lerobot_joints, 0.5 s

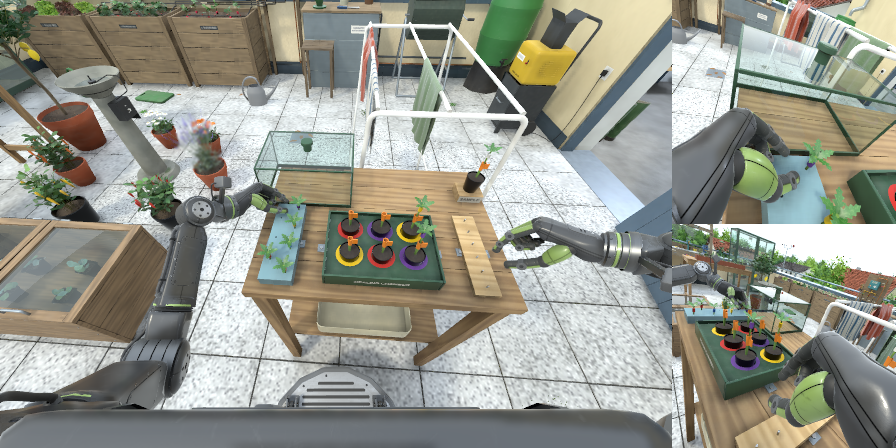R joints 68 99 -92 106 164 -47 -72, 353 -348 121, 2 57 -82, 75 53 39, 10, tips 15 29 124, 15 65 125, 6 43 74, -10 40 66, -21 39 59. L joints 20 17 -2 90 60 -62 23, 563 144 49, 6 -82 -57, -100 -7 0, 10, tips 15 -29 125, 15 -65 126, 6 -43 74, -10 -40 66, -21 -39 60. Torso joints 426. Base. Head 0 52. Camera 97 -3 549, 62 0 -78, 0 -100 0
{"right_j1.pos": 68.1, "right_j2.pos": 99.1, "right_j3.pos": -92.2, "right_j4.pos": 105.7, "right_j5.pos": 163.9, "right_j6.pos": -46.5, "right_j7.pos": -72.4, "right_grip.pos": 10, "right_thumb_x.pos": 15.0, "right_thumb_y.pos": 29.3, "right_thumb_z.pos": 124.5, "right_index_x.pos": 15.1, "right_index_y.pos": 64.8, "right_index_z.pos": 125.3, "right_middle_x.pos": 6.5, "right_middle_y.pos": 43.2, "right_middle_z.pos": 74.0, "right_ring_x.pos": -9.8, "right_ring_y.pos": 40.4, "right_ring_z.pos": 66.2, "right_little_x.pos": -21.4, "right_little_y.pos": 39.3, "right_little_z.pos": 59.2, "left_j1.pos": 20.1, "left_j2.pos": 16.9, "left_j3.pos": -1.9, "left_j4.pos": 90.3, "left_j5.pos": 59.7, "left_j6.pos": -61.6, "left_j7.pos": 22.5, "left_grip.pos": 10, "left_thumb_x.pos": 14.7, "left_thumb_y.pos": -29.1, "left_thumb_z.pos": 124.6, "left_index_x.pos": 15.1, "left_index_y.pos": -64.8, "left_index_z.pos": 125.6, "left_middle_x.pos": 5.9, "left_middle_y.pos": -42.9, "left_middle_z.pos": 74.3, "left_ring_x.pos": -9.7, "left_ring_y.pos": -40.2, "left_ring_z.pos": 65.8, "left_little_x.pos": -21.4, "left_little_y.pos": -39.1, "left_little_z.pos": 59.6, "t1.pos": 426.3, "forward.pos": 0.0, "left.pos": 0.0, "turn_left.pos": 0.0, "pan.pos": -0.1, "tilt.pos": 51.5}

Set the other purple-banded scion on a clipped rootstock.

{"right_j1.pos": 68.1, "right_j2.pos": 99.1, "right_j3.pos": -92.2, "right_j4.pos": 105.6, "right_j5.pos": 164.0, "right_j6.pos": -46.6, "right_j7.pos": -72.4, "right_grip.pos": 9, "right_thumb_x.pos": 15.1, "right_thumb_y.pos": 28.7, "right_thumb_z.pos": 124.5, "right_index_x.pos": 15.0, "right_index_y.pos": 64.4, "right_index_z.pos": 125.2, "right_middle_x.pos": 6.4, "right_middle_y.pos": 43.3, "right_middle_z.pos": 74.2, "right_ring_x.pos": -9.8, "right_ring_y.pos": 40.4, "right_ring_z.pos": 66.3, "right_little_x.pos": -21.2, "right_little_y.pos": 39.4, "right_little_z.pos": 59.2, "left_j1.pos": 20.1, "left_j2.pos": 16.2, "left_j3.pos": -3.0, "left_j4.pos": 90.8, "left_j5.pos": 58.3, "left_j6.pos": -61.0, "left_j7.pos": 23.7, "left_grip.pos": 11, "left_thumb_x.pos": 14.8, "left_thumb_y.pos": -28.8, "left_thumb_z.pos": 124.2, "left_index_x.pos": 14.9, "left_index_y.pos": -64.0, "left_index_z.pos": 124.9, "left_middle_x.pos": 5.7, "left_middle_y.pos": -43.2, "left_middle_z.pos": 74.0, "left_ring_x.pos": -9.8, "left_ring_y.pos": -40.4, "left_ring_z.pos": 65.5, "left_little_x.pos": -21.2, "left_little_y.pos": -39.1, "left_little_z.pos": 59.7, "t1.pos": 426.3, "forward.pos": 0.1, "left.pos": 0.0, "turn_left.pos": 0.0, "pan.pos": 0.0, "tilt.pos": 51.5}
